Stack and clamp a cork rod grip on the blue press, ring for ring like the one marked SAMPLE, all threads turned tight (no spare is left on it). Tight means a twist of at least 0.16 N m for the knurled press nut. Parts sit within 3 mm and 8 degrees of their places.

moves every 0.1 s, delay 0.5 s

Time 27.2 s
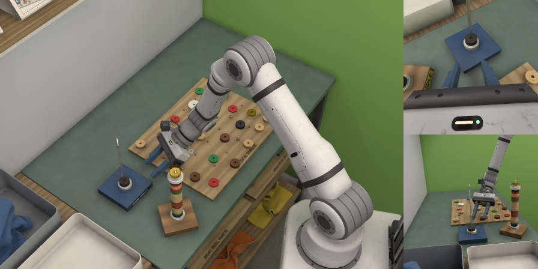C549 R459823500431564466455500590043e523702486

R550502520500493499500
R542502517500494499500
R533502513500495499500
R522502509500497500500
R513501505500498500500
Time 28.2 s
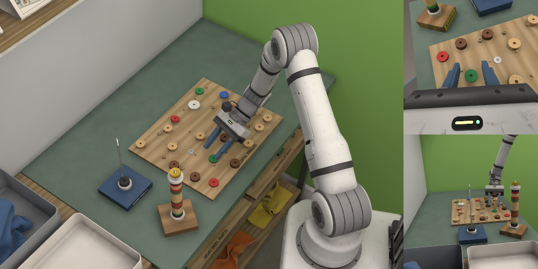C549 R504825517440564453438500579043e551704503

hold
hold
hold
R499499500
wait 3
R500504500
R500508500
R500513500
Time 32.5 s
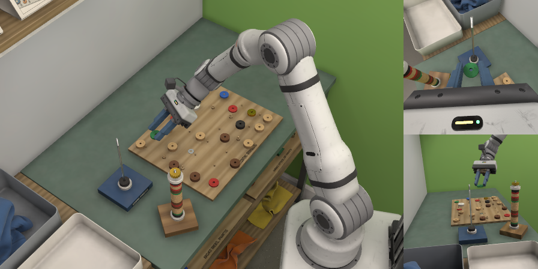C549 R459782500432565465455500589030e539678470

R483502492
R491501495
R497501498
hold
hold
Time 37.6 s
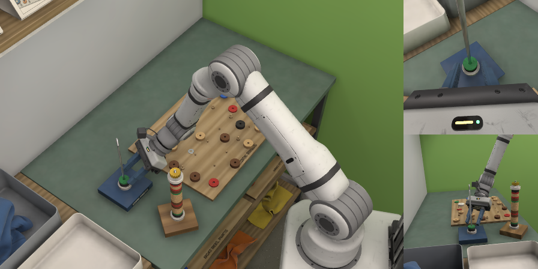C549 R441823493430564470460500592042e514703480

R529504540
R526503536
R521503530
R516502524
R511501516
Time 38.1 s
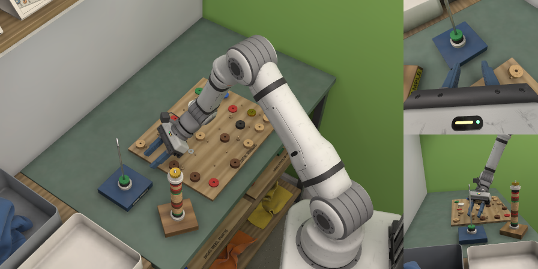C549 R457823510430564470460500592042e525704490

R507501510
R503500504
R501500501
hold
hold
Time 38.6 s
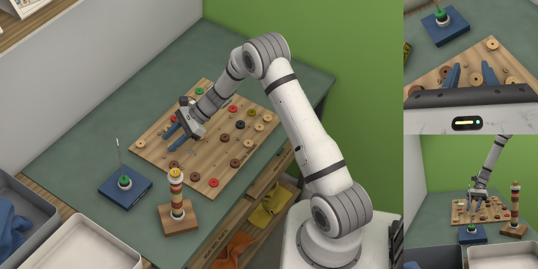C549 R469825526430564469460500592042e534709499

R500503500
R500507500
R500513500
R500516501
R500515500
R500510500
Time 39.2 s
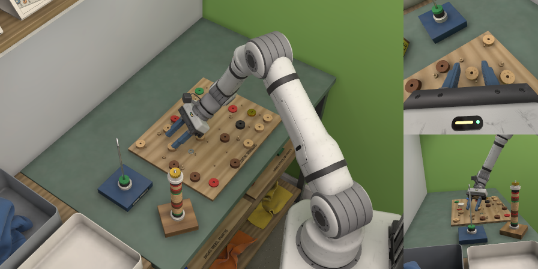C549 R471825529430564470460500592042e535710501

R500505500
hold
hold
R500500500500500500460
R500500500500500500460
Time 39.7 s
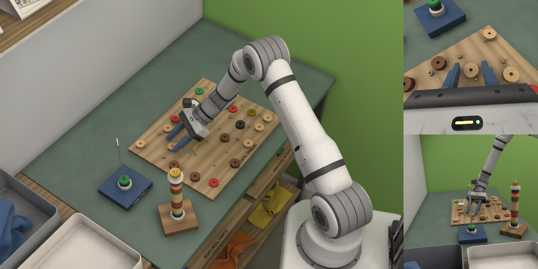C549 R471831529430564470460500592042e534714503

R500500500500500500460
hold
R501499500
R501495500
R500490499
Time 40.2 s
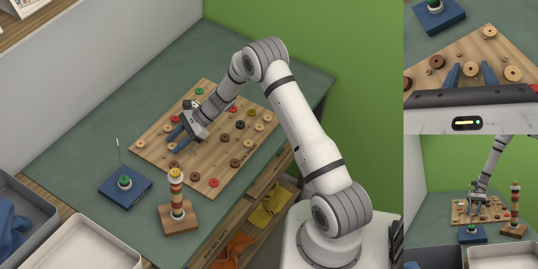C549 R471832529430564470460500592040e534715503

R499481498
R497473496
R492463489
R486458481
R481454474
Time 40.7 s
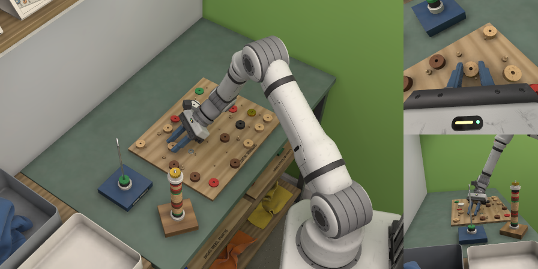C549 R471832529430564470460500592030e534715503

R480453471
R479453470
R479453470
R479452470
R479452470
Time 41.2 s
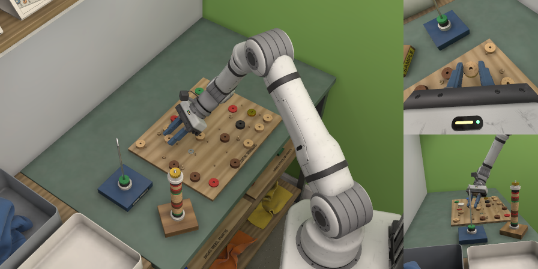C549 R468818525430564470460500592030e535703496

R479452470
R478454470
R475459471
R471468472
R470482477
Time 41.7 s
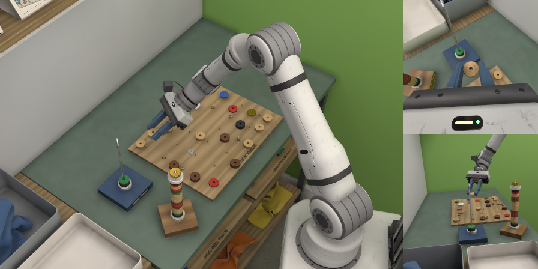C549 R457794511430565470460500592030e534686478

R472494482
R479501489
R486502494
hold
R499501499
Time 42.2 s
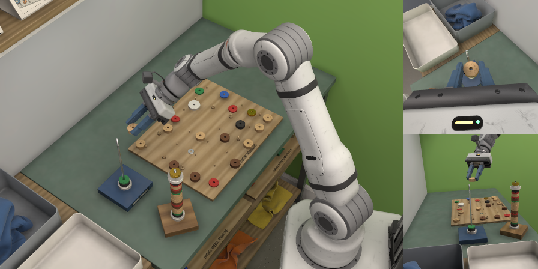C549 R445773496430565470460500592030e536675463

hold
hold
hold
R500501500
R500502500
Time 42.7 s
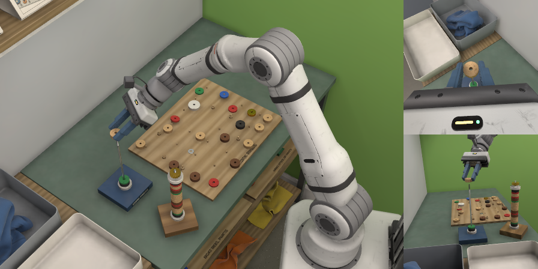C549 R436772491430565470460500592030e532676460

R499504500
R500505499
R500505499
R500504500
R500504500
R500505500
R501506500
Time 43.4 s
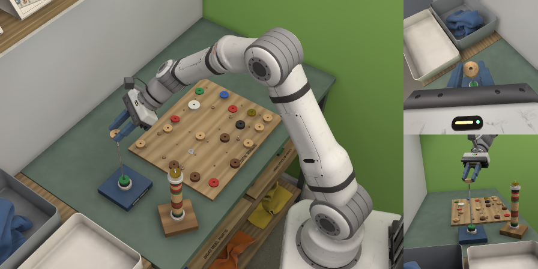C549 R436773491430565470460500592030e531677461

R500506500
hold
R500501500
hold
hold
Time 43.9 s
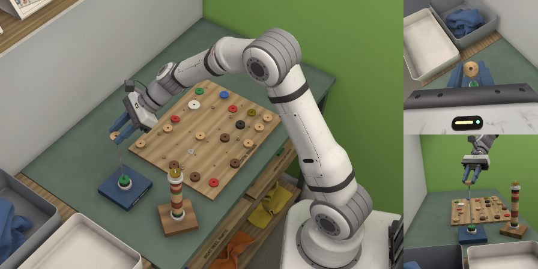C549 R436775491430565470460500592030e531678461

R500505500
R500513500
R500526500
R500536500
R500546500
R500551500
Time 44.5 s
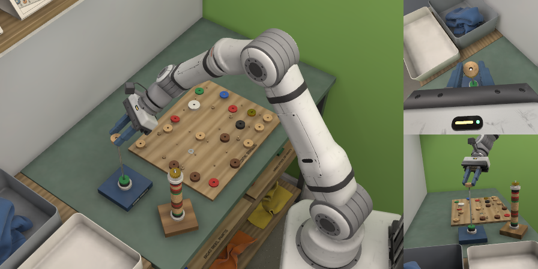C549 R436777491430565470460500592030e530678462

R500554500
R500553500
R500549500
R500543500
R501531500
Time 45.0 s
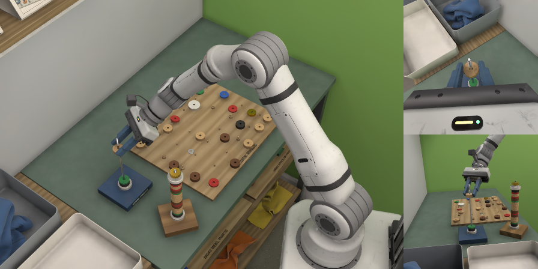C549 R436791491430565470460500592030e524684467

R501520500500500500513
R501509500
R500504500
hold
R500500500
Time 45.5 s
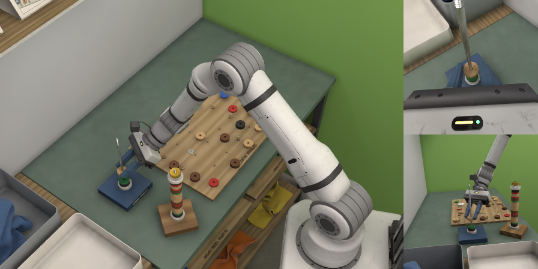C549 R436816491430564469460500592030e514699475

hold
hold
hold
hold
hold
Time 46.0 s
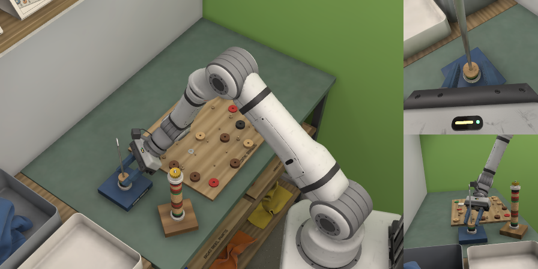C549 R436822491430564469460500592043e512703477

R503499502
R508499504
R516498508
R521498514
R521500526500501500500
R517502538500502500500
R509504548500503500500
R502506553500504500500
R498506553500504500500
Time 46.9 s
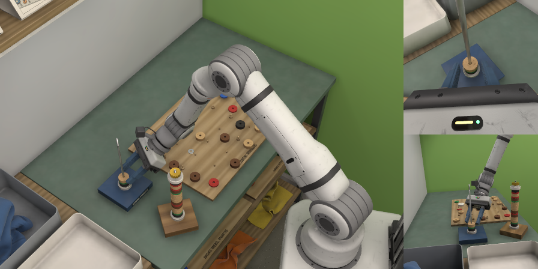C549 R440821493430564469460500592043e514702478

R498506550500504500500
R498505542500503500500
R498504532500503500500
R499502522
R500501513
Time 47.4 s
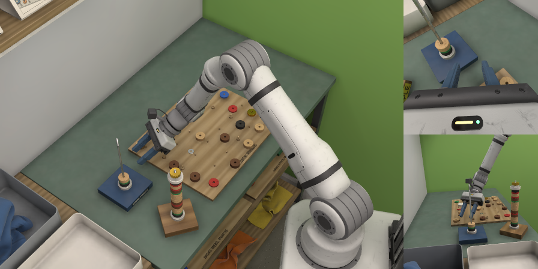C549 R445823514428564473464500593043e520707488

R500500506
hold
hold
R500500500
hold
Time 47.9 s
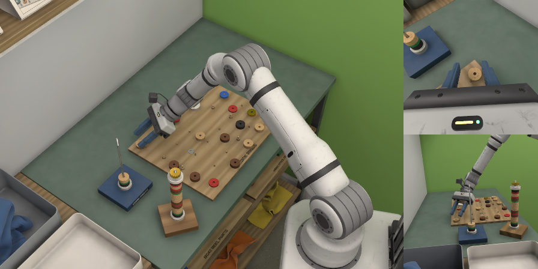C549 R445825531428564475468501595043e522716496

R500502500
R500506500
R500511501
R501515501
R501515501
R500512500
R500508500
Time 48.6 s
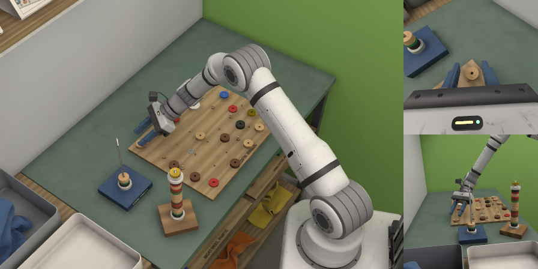C549 R445825532427564475468500595043e522717497

hold
hold
R500499500500500500460
R500500500500500500460
R500500500500500500460
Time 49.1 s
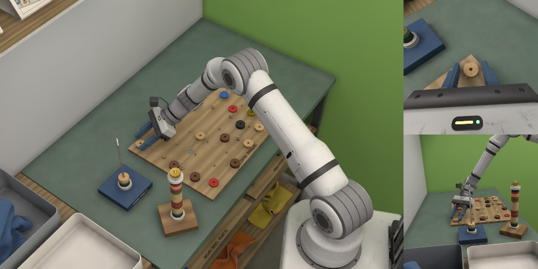C549 R445832532428564475468500595043e521722498

hold
R500499500
R500496500
R500491500
R500482498
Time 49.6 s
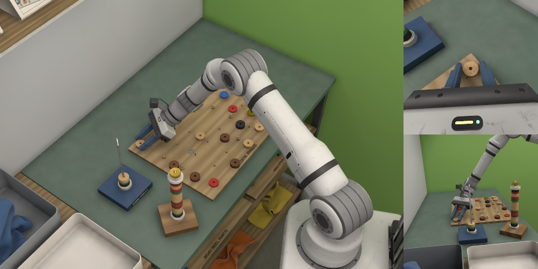C549 R445833532427564475468500595032e521722499

R500474496
R501465489
R501459481500499500500
R501454473500498500500
R501453469500497500500
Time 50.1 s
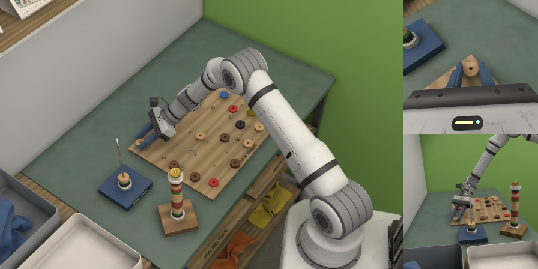C549 R445831532427564476468500595031e521721498

R502452467500497500500
R502452467500497500500
R502452467500497500500
R501452468
R501452468499497500500
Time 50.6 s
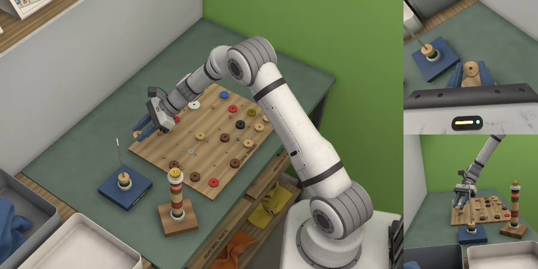C549 R445811524428564475467500594031e524706491

R500453467
R495459468499497500500
R488467469
R481481474
R478493481
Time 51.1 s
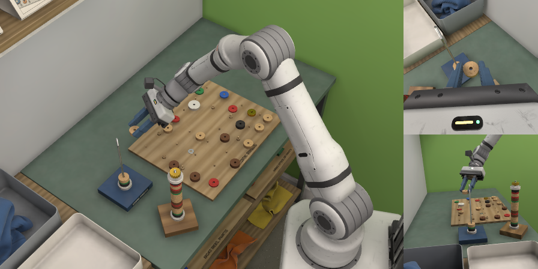C549 R446790509429565473464499593031e530686475

R481501489
R487502495
R495501498
R499500499
hold
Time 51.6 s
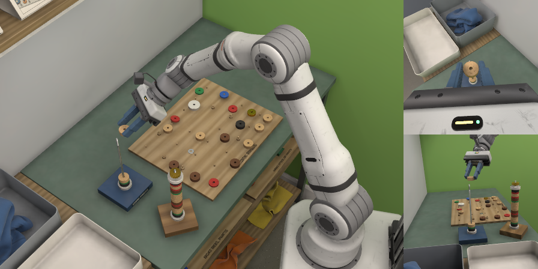C549 R440772493430565470461500592031e535675461

hold
R500501500
R500503500
R500504500
R500505500
R500505500
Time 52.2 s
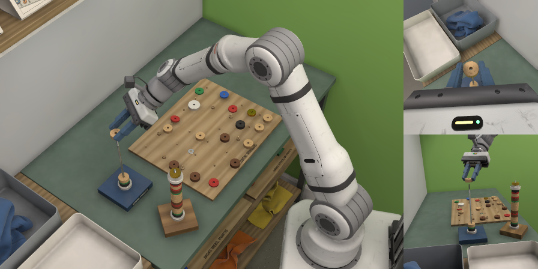C549 R436772491430564470461500592031e532676460

R500505500
R500504500
R500504499
R500505500
R500505500
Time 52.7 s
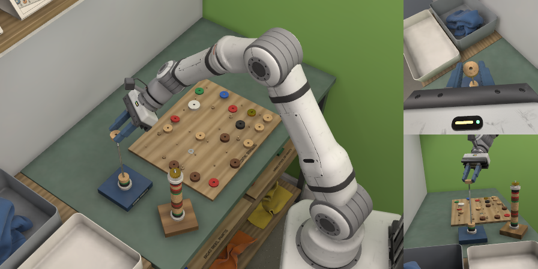C549 R436774491430564470461500592031e531677461

R500504500
hold
hold
hold
R500505500
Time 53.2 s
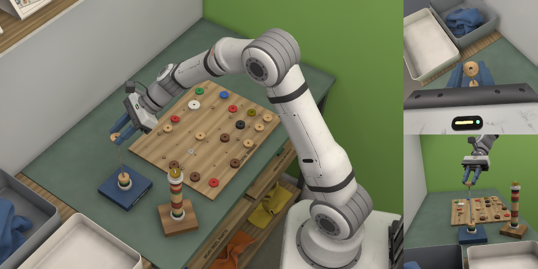C549 R436776491430564470461500592031e530678462

R500511500
R500523500
R500533501
R500543500
R500548500
R500550500
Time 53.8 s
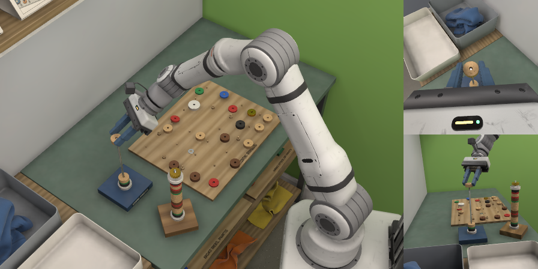C549 R436778491430564470461500592031e530678462

R501550500
R501546500501500500500
R501540500
R500528500
R500518500500500500512
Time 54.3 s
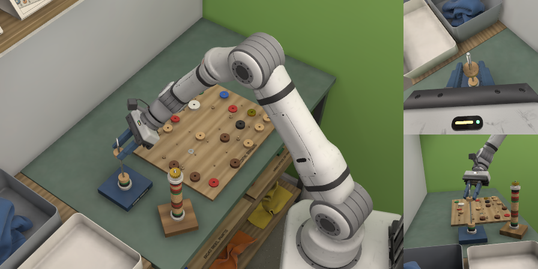C549 R436795491430564469460501592031e523686468

R500508500
R500504500
hold
hold
hold
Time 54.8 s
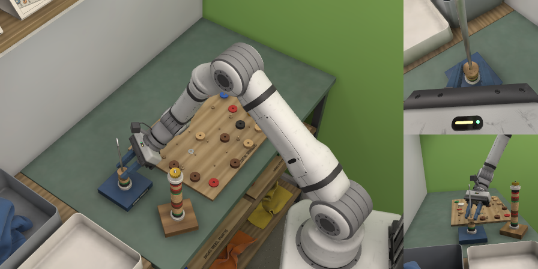C549 R436816491430564470460500592031e514699475

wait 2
R504499502
R508499504
R516498507
R522498509
R532499511
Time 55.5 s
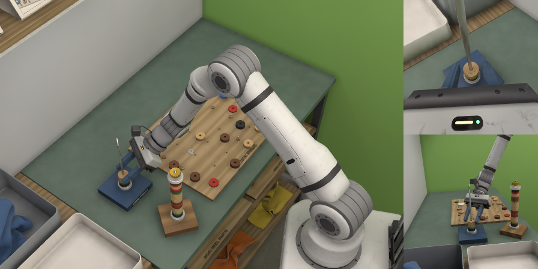C549 R436819491430564470460500592043e513701476

R540502510
R548505509
R552508507
R554510506
R554510505
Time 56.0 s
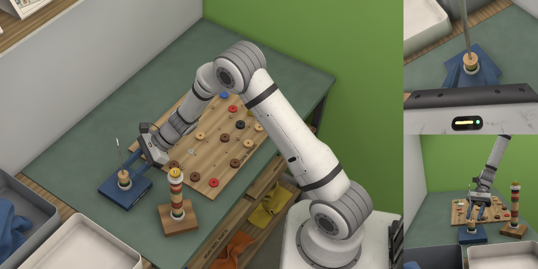C549 R443818493430564470460500592043e516699478

R550509505
R546508505
R538507504
R530506503
R520504502
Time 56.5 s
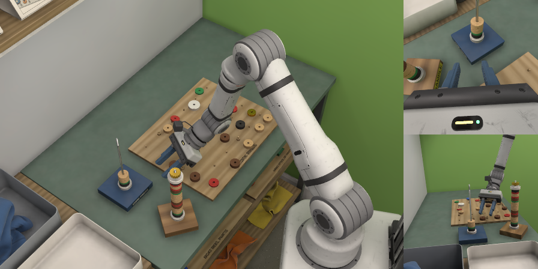C549 R468821497429564470461500592043e528697486

R512503501
R506501500
hold
hold
hold
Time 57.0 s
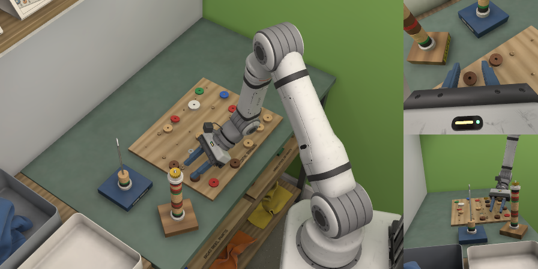C549 R487825499429564470461500592043e539697493

R500504500
R500508500
R499513500
R499515500
R500513499
R500510500
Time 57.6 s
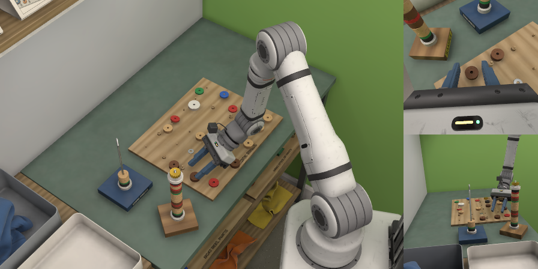C549 R489825499429564470460500592043e541697494

R500505500
R500502500
hold
R500500500500500499460
R500500500500500499460
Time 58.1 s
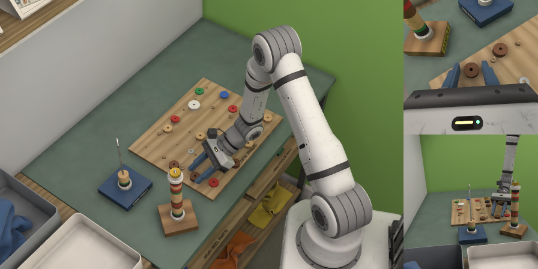C549 R489831499429564469460500592043e539702498

R500500500500500500460
hold
R500499500
R500495500
R500490500
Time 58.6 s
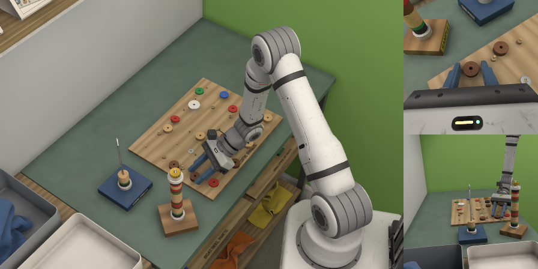C549 R489832499430564470460500592036e539703498

R498481500
R495472500
R486463498
R476458497
R468455496
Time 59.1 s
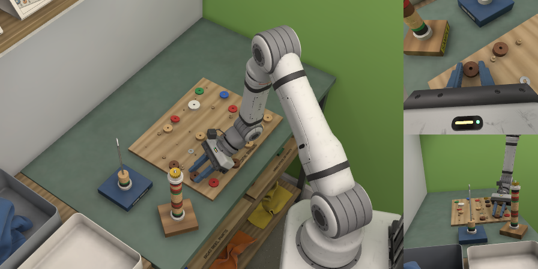C549 R489831499430564470460500592031e539703498

R464454496
R463452496
R462452496
R462452496
R463453496
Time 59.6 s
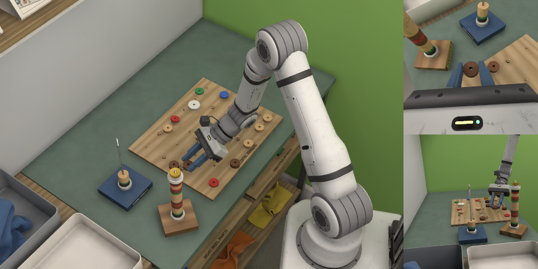C549 R484817499430565470461500592031e540692488

R463453496
R463454496500500501500
R461459494
R460468492
R462483490
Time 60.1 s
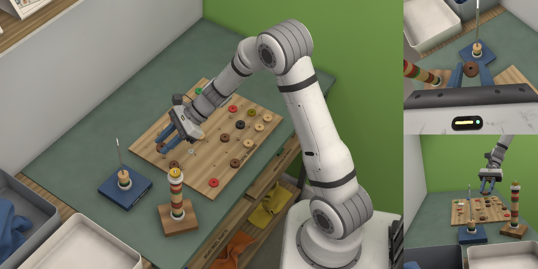C549 R464792497430565470460500592031e538679472

R468494489
R478501491
R486502494
hold
hold
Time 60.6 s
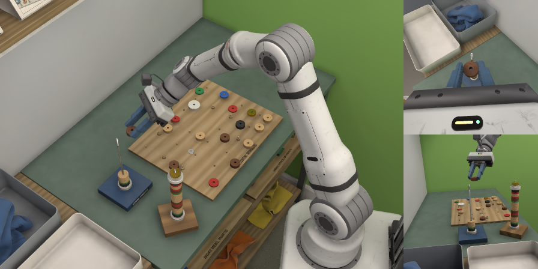C549 R444772494430565470460500592031e537674461

R500500500
hold
hold
R500501500
R501502500
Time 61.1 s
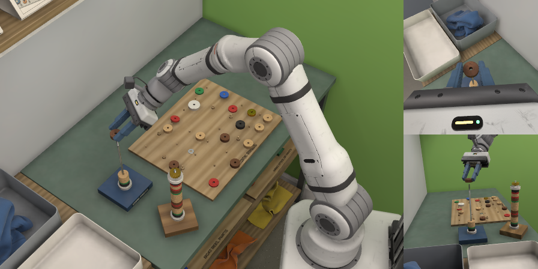C549 R436772491430565470460500592031e532676460

R501504500
R500505500
R500505500
R500505500
R500504500
R500504500
R500504500
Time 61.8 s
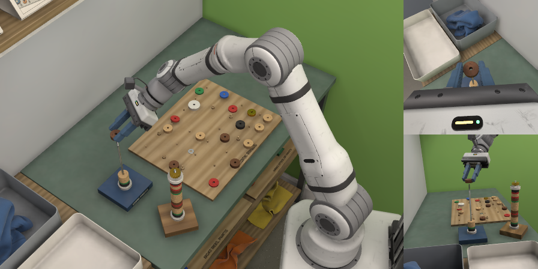C549 R436773491430564470460500592031e532677461

R501505500
R500504500
R500502500
hold
hold
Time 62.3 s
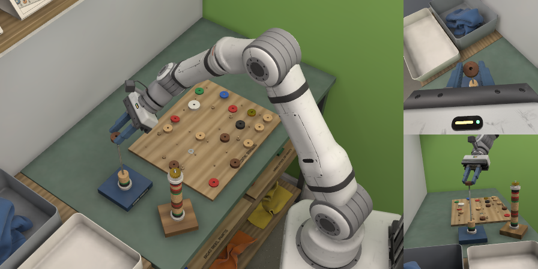C549 R436776491430564470460500592031e531678461

R500504500
R500510500
R500521500
R500530500
R500539500
R500545500
